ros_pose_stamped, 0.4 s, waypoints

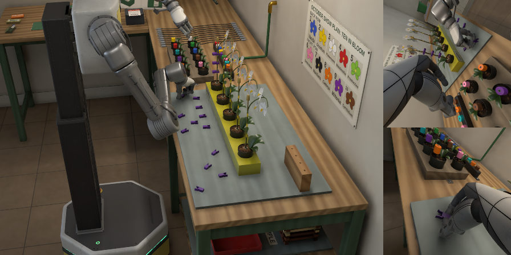R 390 126 14, -13 14 -98, 70 71 1, 0, tips 18 41 122, 19 64 123, 7 47 77, -11 43 69. L 462 379 221, 50 4 -87, -8 100 0, 13, tips 16 -30 123, 18 -71 124, 7 -47 80, -11 -44 71. Base. Camera 133 -1901 1163, 12 83 -54, 99 -16 -2
right_pose: {position: {x: 0.3899, y: 0.1259, z: 0.0140}, orientation: {x: -0.376, y: -0.922, z: -0.039, w: 0.086}}
right_gripper: {position: 0.0000}
right_thumb: {thumb_x: 0.0181, thumb_y: 0.0406, thumb_z: 0.1218}
right_index: {index_x: 0.0189, index_y: 0.0640, index_z: 0.1228}
right_middle: {middle_x: 0.0072, middle_y: 0.0468, middle_z: 0.0772}
right_ring: {ring_x: -0.0109, ring_y: 0.0434, ring_z: 0.0688}
left_pose: {position: {x: 0.4622, y: 0.3789, z: 0.2205}, orientation: {x: -0.040, y: 0.965, z: 0.011, w: 0.258}}
left_gripper: {position: 0.0128}
left_thumb: {thumb_x: 0.0162, thumb_y: -0.0298, thumb_z: 0.1225}
left_index: {index_x: 0.0182, index_y: -0.0709, index_z: 0.1239}
left_middle: {middle_x: 0.0071, middle_y: -0.0467, middle_z: 0.0802}
left_ring: {ring_x: -0.0107, ring_y: -0.0436, ring_z: 0.0711}
base: {forward: 0.0000, left: 0.0000, turn_left: 0.000}

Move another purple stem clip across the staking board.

right_pose: {position: {x: 0.3913, y: 0.1171, z: 0.0414}, orientation: {x: -0.381, y: -0.920, z: -0.035, w: 0.090}}
right_thumb: {thumb_x: 0.0206, thumb_y: 0.0632, thumb_z: 0.1114}
right_index: {index_x: 0.0234, index_y: 0.0424, index_z: 0.1109}
right_middle: {middle_x: 0.0072, middle_y: 0.0468, middle_z: 0.0726}
right_ring: {ring_x: -0.0109, ring_y: 0.0439, ring_z: 0.0642}
left_pose: {position: {x: 0.4625, y: 0.3790, z: 0.2203}, orientation: {x: -0.039, y: 0.966, z: 0.009, w: 0.257}}
left_gripper: {position: 0.0124}
left_thumb: {thumb_x: 0.0163, thumb_y: -0.0297, thumb_z: 0.1225}
left_middle: {middle_x: 0.0071, middle_y: -0.0463, middle_z: 0.0798}
left_ring: {ring_x: -0.0107, ring_y: -0.0437, ring_z: 0.0711}
base: {forward: 0.0001, left: 0.0001, turn_left: 0.000}
